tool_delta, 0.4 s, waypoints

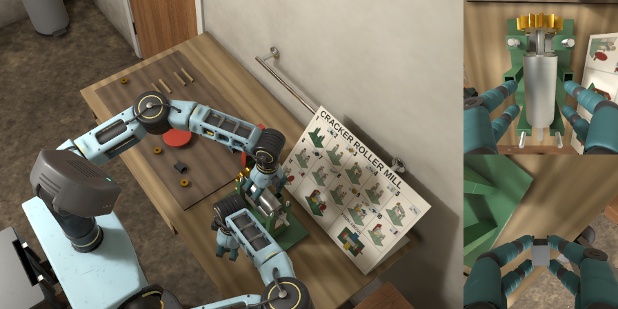R -7 1200 517, 0 100 0, -30 0 -96, 17, tips 19 -17 131, 19 16 130, -19 16 130, -19 -17 130. L 87 1123 653, 0 100 1, 81 0 59, 58, tips 19 37 131, 19 -37 131, -19 -37 131, -19 37 131. Base. Camera 2119, 0 82 57, 100 1 0

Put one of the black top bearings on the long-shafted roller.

R500500500500500500485t500519492i500469482m500473486r500527486 L500500485500500500499t500500500i500500500m500500500r500500500 B500500500
